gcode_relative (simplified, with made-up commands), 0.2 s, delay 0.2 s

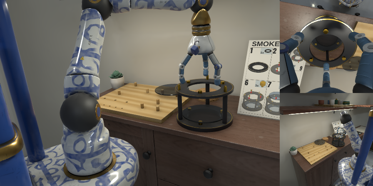R 482 -73 179, 0 1 -100, 3 100 1, 116, tips 0 -66 147, 57 33 146, -57 33 147. Base. Camera -160 -634 431, 53 78 -33, 81 -58 -9

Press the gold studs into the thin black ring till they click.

G91 G1 X6.9 Y4.2 Z0.0 A-0.1 B0.0 C-8.4 S117.3
